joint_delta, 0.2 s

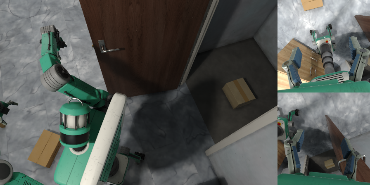R joints 154 -14 -54 101 28 -69 -57, 396 -524 1137, 3 -9 -99, 0 -100 9, 81. L joints 140 -5 60 65 -30 -85 51, 478 -56 1168, 2 -7 -100, -6 -100 7, 99. Torso joints 249. Base. Camera -309 119 2311, 12 -40 -91, -96 -28 0

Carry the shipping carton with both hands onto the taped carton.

R452479522565546694478460 L468600499645454660450460 B500500500
